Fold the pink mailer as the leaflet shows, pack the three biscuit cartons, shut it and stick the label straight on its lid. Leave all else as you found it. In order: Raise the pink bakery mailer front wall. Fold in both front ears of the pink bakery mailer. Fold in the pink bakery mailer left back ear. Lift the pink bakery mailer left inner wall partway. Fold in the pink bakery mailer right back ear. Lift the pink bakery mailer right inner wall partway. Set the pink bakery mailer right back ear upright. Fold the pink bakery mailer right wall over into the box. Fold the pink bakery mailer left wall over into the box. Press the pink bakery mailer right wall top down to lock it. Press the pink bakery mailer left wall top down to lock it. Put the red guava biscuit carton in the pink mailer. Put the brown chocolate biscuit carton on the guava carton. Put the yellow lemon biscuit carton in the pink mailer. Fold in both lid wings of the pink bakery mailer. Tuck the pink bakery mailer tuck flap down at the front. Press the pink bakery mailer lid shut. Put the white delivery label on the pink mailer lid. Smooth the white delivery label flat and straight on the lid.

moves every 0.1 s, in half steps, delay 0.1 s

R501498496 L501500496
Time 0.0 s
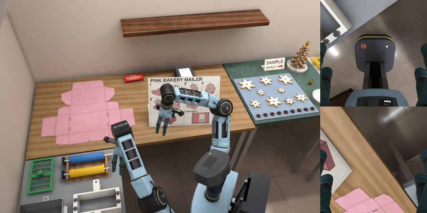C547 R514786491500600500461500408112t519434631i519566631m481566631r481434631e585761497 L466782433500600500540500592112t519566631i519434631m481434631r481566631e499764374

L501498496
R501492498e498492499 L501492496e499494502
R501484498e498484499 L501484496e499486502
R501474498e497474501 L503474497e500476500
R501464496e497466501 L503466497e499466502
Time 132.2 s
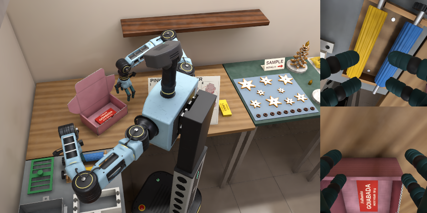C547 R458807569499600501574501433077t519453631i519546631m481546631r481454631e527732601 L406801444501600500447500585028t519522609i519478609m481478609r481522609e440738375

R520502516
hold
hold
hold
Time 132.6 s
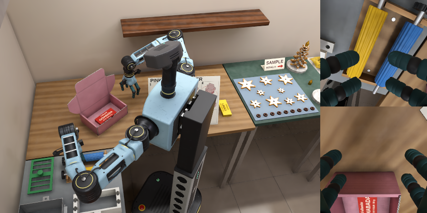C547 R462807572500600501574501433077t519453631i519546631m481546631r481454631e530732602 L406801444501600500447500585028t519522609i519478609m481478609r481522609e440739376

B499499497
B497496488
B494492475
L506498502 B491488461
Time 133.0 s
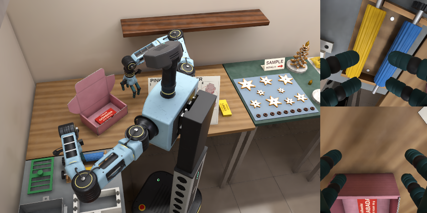C547 R464807573500600501573501432077t519453631i519546631m481546631r481454631e532732602 L406801446501600500448500585028t519522609i519478609m481478609r481522609e439739377

B488484449
B485480440
B483478432
B482477426
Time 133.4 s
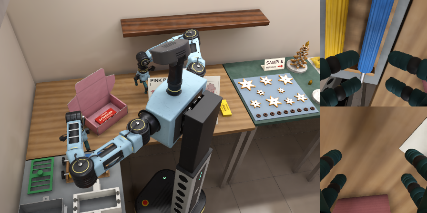C547 R490807586500600501561501421077t519453631i519546631m481546631r481454631e567732602 L412801470501600500463500593028t519522609i519478609m481478609r481522609e432739400

B481477423
R501498498 B481476424
B482477426
B483478431
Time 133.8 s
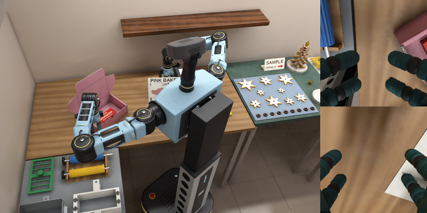C547 R528807596500600501542501409077t519453631i519546631m481546631r481454631e607732595 L426801500501600500485500599028t519522609i519478609m481478609r481522609e430739427

B484481438
B487484448
B490487459
B494491471
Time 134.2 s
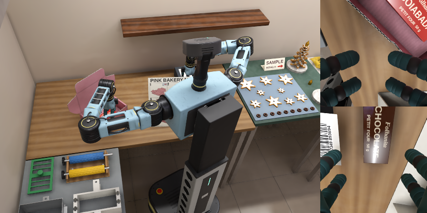C547 R559807597500600501526501403077t519453631i519546631m481546631r481454631e633732584 L442800521500600500502500600028t519522609i519478609m481478609r481522609e432739446

B497495485
hold
hold
hold
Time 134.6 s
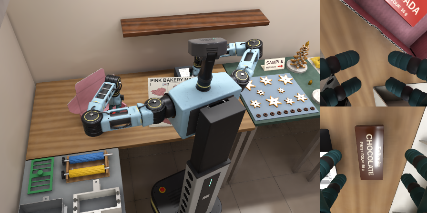C547 R566807597500600501522501402077t519453631i519546631m481546631r481454631e637732582 L446801525501600499506500600028t519522609i519478609m481478609r481522609e433739450

hold
hold
hold
hold
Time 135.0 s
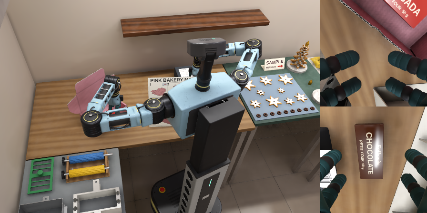C547 R565807597500600501522501402077t519453631i519546631m481546631r481454631e637732582 L445801525501600500506500600028t519522609i519478609m481478609r481522609e433739449

hold
R499504497
R493526491506498502500
R485550482511498504500
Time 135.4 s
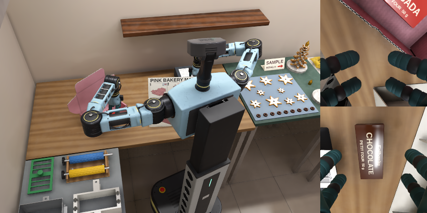C547 R565807597500600501522501402077t519453631i519546631m481546631r481454631e637732582 L445801525501600500506500600028t519522609i519478609m481478609r481522609e433739449

R477570477515498505500
R475578474515498505500
R482572480511498504500
R488562491
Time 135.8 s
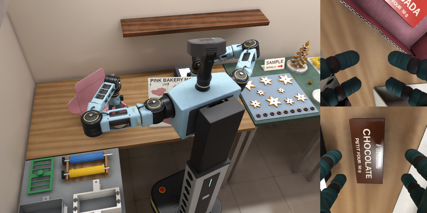C547 R562819594499600508523508403077t519453631i519546631m481546631r481454631e633736584 L445801525501600500506500600028t519522609i519478609m481478609r481522609e433739449

R495548502
R499538508
R500530513498500499500
R498524510494500500500
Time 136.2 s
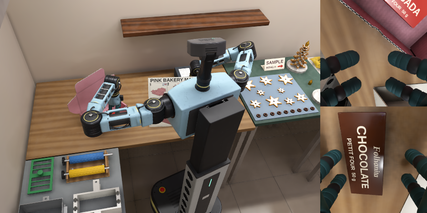C547 R560826594498599510523510403077t519453631i519546631m481546631r481454631e630739585 L445801525501600500506500600028t519522609i519478609m481478609r481522609e433739449

R499516508
hold
hold
hold
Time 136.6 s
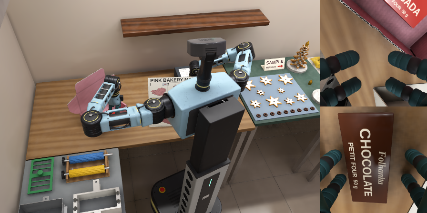C547 R560829596498600507523507403077t519453631i519546631m481546631r481454631e629740586 L445801525501600500506500600028t519522609i519478609m481478609r481522609e433739449

hold
hold
R500502500496500499500t500506500i500495500m500495500r500505500
R500506500492500497500e483496506
R500506500489500496500t500506500i500495500m500495500e483496506
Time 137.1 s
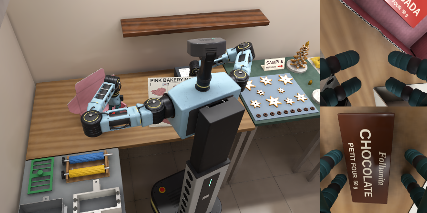C547 R560830596499600505523506403070t519457631i519544631m481544631r481456631e629740586 L445801525501600500506500600028t519522609i519478609m481478609r481522609e433739449

R502504501488500498500t500506500i500495500m500495500r500505500
Rt500505500i500495500m500495500r500505500
Rt500505500i500495500m500495500r500505500
Rt500505500i500495500m500495500r500505500
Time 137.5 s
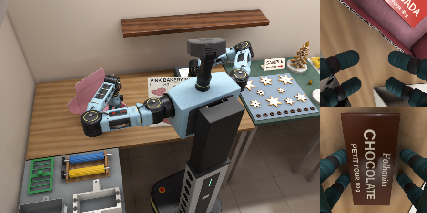C547 R560830596500600500523500403061t519462631i519539631m481539631r481461631e627739586 L445801525501600500506500600028t519522609i519478609m481478609r481522609e433739449

Rt500505500i500495500m500495500r500505500
R500500500t500505500i500495500m500495500r500505500
Rt500500501i500495500m500499500r500505500
Rt500499500i500500499r500505500
R501498498t500503499i500495499m500495499
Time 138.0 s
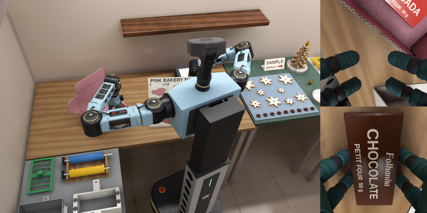C547 R560830596500600500523500403054t519466631i519535631m481536631r481466631e627739586 L445801525501600500506500600028t519522609i519478609m481478609r481522609e433739449

R503494497t500510498i500488498m500487498r500512498
R504490495t500514497i500479496m500479496r500520495
R504478489t500514498i500478496m500478496r500521495
R503464486
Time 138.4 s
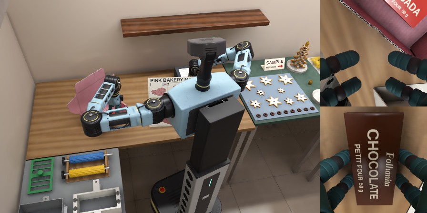C547 R560829595500600500523500403050t519468630i519534631m481534631r481468631e628739586 L445801525501600500506500600028t519522609i519478609m481478609r481522609e433739449

R502436488
R499408496
R491390512
R484390526
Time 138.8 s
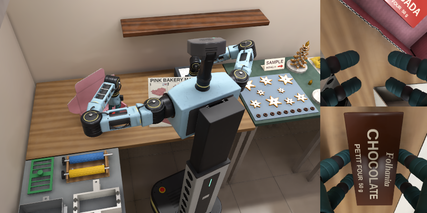C547 R560819594499600500523501403050t519468631i519534631m481534631r481468631e631736585 L445801525501600500506500600028t519522609i519478609m481478609r481522609e433739449

R485420524
R490454516
R498480506499500497500
hold
